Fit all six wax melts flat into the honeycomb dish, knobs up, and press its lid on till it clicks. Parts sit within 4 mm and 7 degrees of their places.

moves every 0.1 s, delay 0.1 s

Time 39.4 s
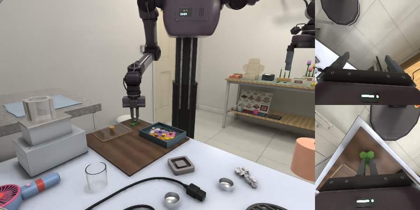C517 R471588464500600500600500505011e492503546 L645519430500600500600500494110e671420492

R503473499500498500500
R508479496500492500500
R514488491500485500500
R520494485500479500500
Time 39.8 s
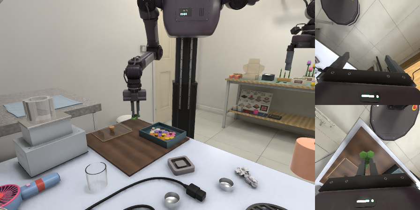C517 R473578463500600500599500510011e495503547 L645519431500600500600500494110e671420492

R525498481500475500500
R529500479500472500500
R530500479500470500500
R530499479500469499500
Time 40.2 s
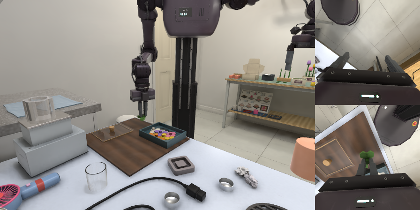C517 R484577455500600500589500546011e486506543 L645519430500600500600500494110e671420492

R531499479500469499500
R531499479500470500500
R529500479500471500500
R527501480500473499500
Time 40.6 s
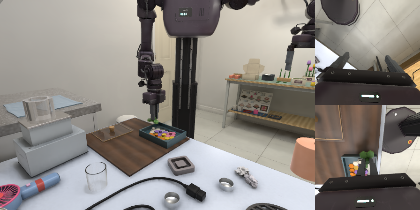C517 R498577445499600500558500582011e482509531 L645519430500600500600500494110e671420492

R523503484500478499500
R517505489499483499500
R510505494499490499500
R503502498500496500500
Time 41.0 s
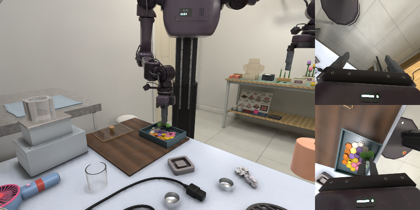C517 R508578437500600500526500597011e481511520 L645520430500600500600500494110e671420492

hold
hold
hold
R500507501
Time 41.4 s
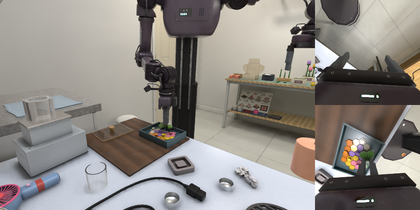C517 R509579437500600500523500597011e481511519 L645519430500600500600500494110e671420492

R501514502
R500513501499500499500
R499509500499500499500
R499507501
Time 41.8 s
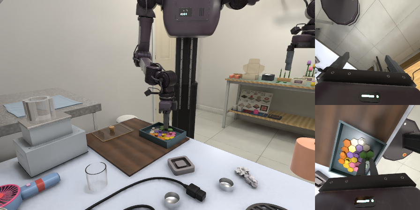C517 R510584437500600500523500597011e478511517 L645519430500600500600500494110e671420492

R499506501
R500504501
R500502501
R500502501
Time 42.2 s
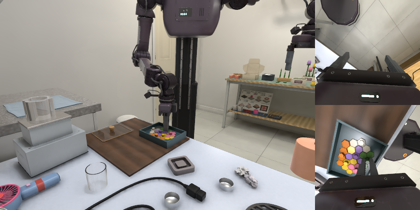C517 R510586437500600500523500597011e477511516 L645519430500600500600500494110e671420492

hold
hold
R500502501500500500510
R500502501500500500508
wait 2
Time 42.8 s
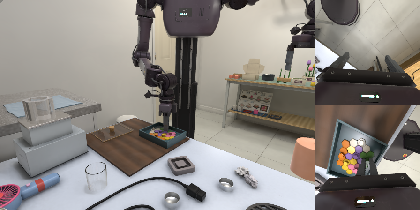C517 R510586437500600500523500597011e477511516 L645519430500600500600500494110e671420492

hold
hold
R499498502
R500488502
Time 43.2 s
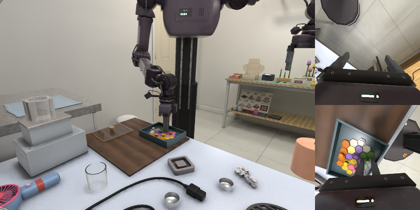C517 R510587437500600500523500597019e476511516 L645520430500600500600500494110e671420492

R498478501500500499527
R489479501
R477485502
R462492502
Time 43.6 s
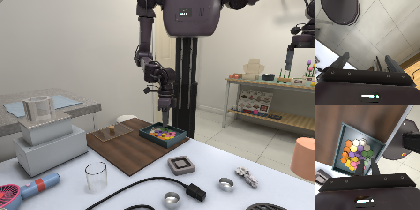C517 R508580437501600500523500597019e480511519 L645519430500600500600500494110e671420492

R450497502
R442499503
R438499502
R437500503
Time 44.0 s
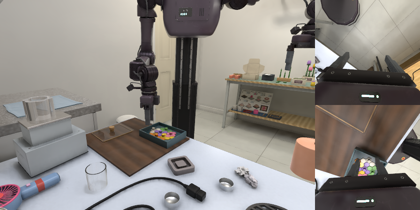C517 R487577437501600500523500597046e484511522 L645519430500600500600500494110e671420492

R438500503
R442501503500500501500
R447501502
R458503502
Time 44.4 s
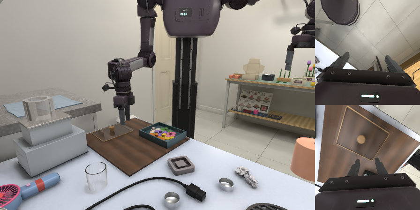C517 R461578438501600500523500597046e483512518 L645519430500600500600500494110e671420492

R471505502
R484503501
hold
hold
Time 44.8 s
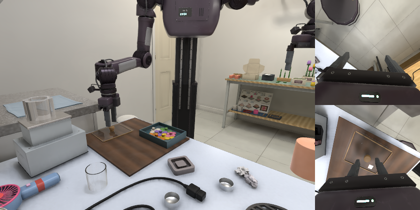C517 R447580438501600500523500597046e478511515 L644519430500600500600500494110e671420492

hold
R501508501
R502516501
R500517501
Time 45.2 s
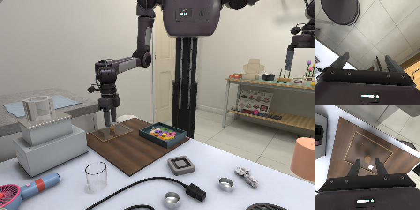C517 R447581438500600500523500597046e476511515 L645520430500600500600500494110e671420492

R499514501
R500509501
R500505501500500500460
R500502501500500500460
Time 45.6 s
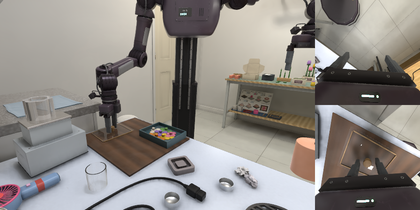C517 R448587438500600500523500597046e471510517 L644519430500600500600500494110e671420492

R500500501499500500460
hold
R499500501500500500468
hold
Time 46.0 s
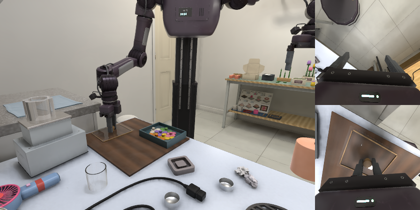C517 R448588438500600499523501597024e471510517 L645519430500600500600500494110e671420492

R499497501
R500485501e514503496
R501473500500501500500
R508473499500506500500
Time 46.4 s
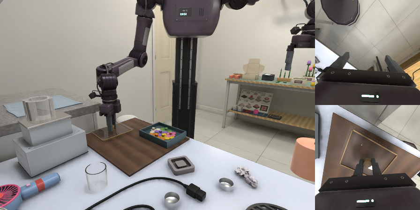C517 R448585438500600500523500597023e473511517 L644519430500600500600500494110e671420492

R517480498500513500500
R527488495500521500500
R535494494500527500500
R542498493500532500500
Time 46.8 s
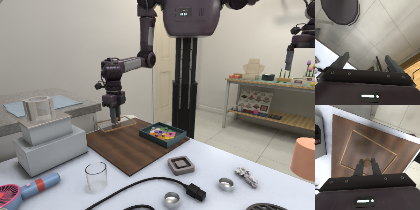C517 R455576437500600500541500591023e485512516 L645519430500600500600500494110e671420492

R546500493500535499500
R546499492500535499500
R546499491500535500500
R546500492500535500500
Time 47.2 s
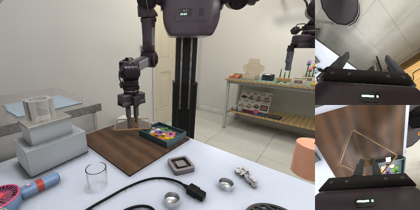C517 R475576434500600500581500558023e487512521 L645519430500600500600500494110e671420492

R545500493499535499500
R542500493499533499500
R539501493500530500500
R530504495500523500500
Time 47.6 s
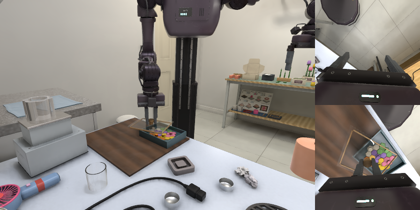C517 R495576430500600500600500509023e486512520 L645520430500600500600500494110e671420492

R520506497500516500500
R510503499500508499500
hold
R499499501499500500500
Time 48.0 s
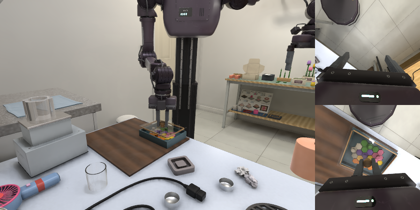C517 R505578428500600500599500483023e486512516 L645520430500600500600500494110e671420492

hold
R499499501500500500500
R499500501
R499502501
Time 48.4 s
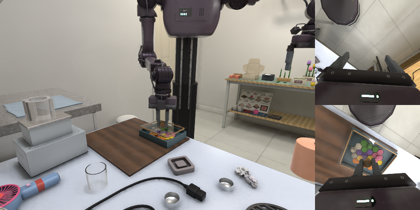C517 R505578428500600500598500483023e486512517 L645519430500600500600500494110e671420492

R500505501
R500505501
R499505501
R499506500
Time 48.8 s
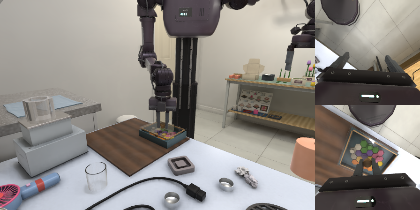C517 R505580428500600500598500483023e486512516 L645519430500600500600500494110e671420492

R499507501
R499508502
R499511502
R500511502
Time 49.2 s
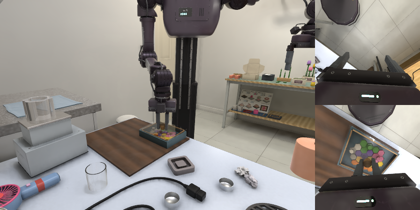C517 R505581428501600499598499482023e486512516 L645519431500600500600500494110e671420492

R500510502
R500511502
R500510502
R500506502
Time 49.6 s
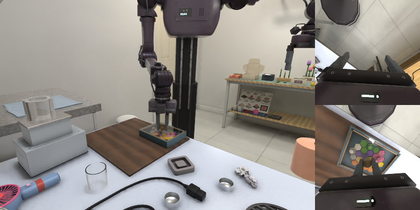C517 R505582428500600499598500482023e486512515 L645519431500600500600500494110e671420492

R500501502
R500498502
R500496502
R500495502
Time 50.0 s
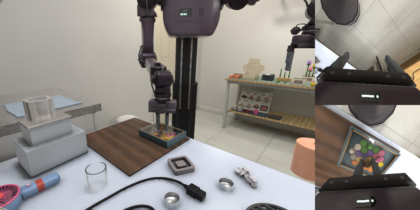C517 R505582428500600500598500482023e486512516 L645520430500600500600500494110e671420492

hold
hold
hold
hold
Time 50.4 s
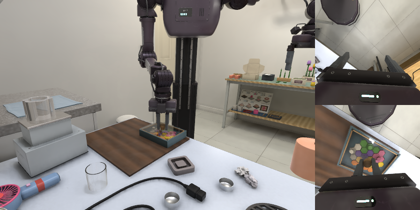C517 R505581428500600500598500483023e486512516 L645519430500600500600500494110e671420492

R499498501
R500500501500500500523
hold
hold
hold
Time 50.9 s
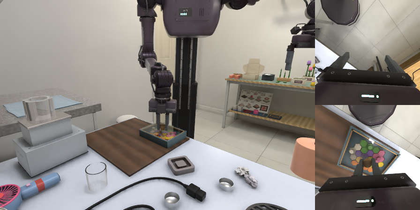C517 R505582428500600500598500483027e486512516 L645519430500600500600500494110e671420492

hold
hold
R498499501
R498490501
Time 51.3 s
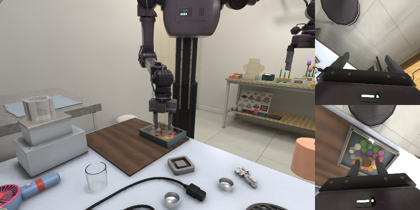C517 R505581428500600500598500483046e486512516 L645519430500600500600500494110e671420492

R499479502
R500468501
R499463501
R499469501
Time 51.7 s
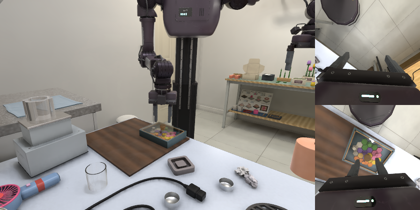C517 R505570428500600500598500483046e486512517 L645519430500600500600500494110e671420492

R499479501
R499489500
hold
hold
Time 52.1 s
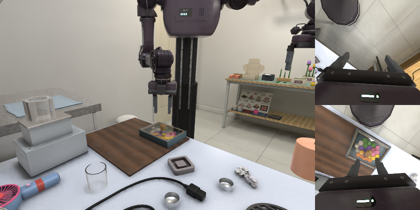C517 R505563428500600500598500483046e486512517 L645519430500600500600500494110e671420492

hold
hold
hold
hold
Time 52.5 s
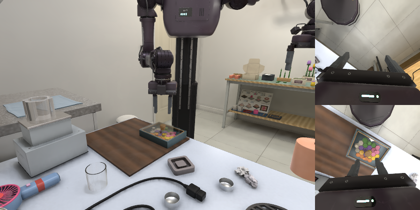C517 R505563428500600500598500483046e486512517 L645519430500600500600500494110e671420492

hold
hold
hold
hold
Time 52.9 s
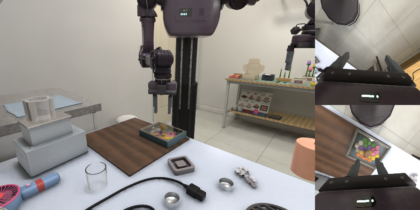C517 R505563428500600500598500483046e486512517 L645519430500600500600500494110e671420492

done
